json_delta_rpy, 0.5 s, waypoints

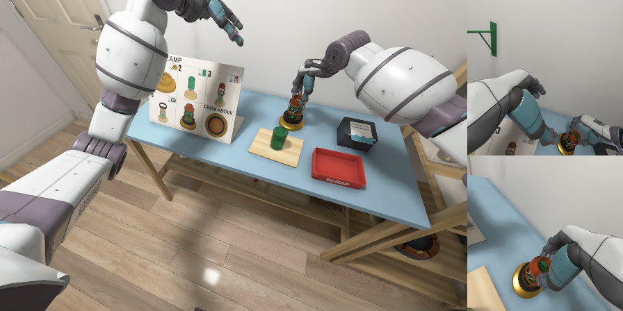R 920 -60 142, -3 6 -100, 94 35 -1, 38, tips 21 27 153, 34 85 155, 9 86 154. L 850 195 372, 23 -73 -64, -95 -31 0, 99, tips 21 2 153, 30 -118 155, 6 -118 154. Base. Camera 214 21 569, 60 18 -78, 28 -96 0

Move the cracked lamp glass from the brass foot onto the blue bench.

{"right": {"position": {"x": 0.0, "y": -0.9, "z": 9.6}, "rotation": {"roll": 0.0, "pitch": 0.0, "yaw": 2.6}, "grip": 0.19, "thumb": {"thumb_x": 2.2, "thumb_y": 25.2, "thumb_z": -6.1}, "index": {"index_x": -1.8, "index_y": -13.2, "index_z": -3.2}, "middle": {"middle_x": -0.4, "middle_y": -12.4, "middle_z": -4.1}}, "left": {"position": {"x": -0.2, "y": 0.2, "z": 0.2}, "thumb": {"thumb_x": 0.3, "thumb_y": -0.2, "thumb_z": -0.1}, "middle": {"middle_x": -0.1, "middle_y": 0.7, "middle_z": 0.0}}, "base": {"forward": 0.2, "left": 0.0, "turn_left": 0.0}}
